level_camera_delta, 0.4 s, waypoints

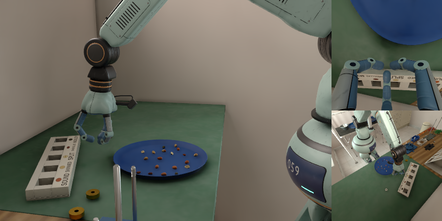R -194 311 851, -11 99 2, -32 -2 -95, 16, tips 0 -16 133, 14 8 133, -14 8 133. Base. Camera 363, 0 25 97, 100 0 0

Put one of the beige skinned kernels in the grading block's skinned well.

R626516483498499488501t500500500i500500500m500500500
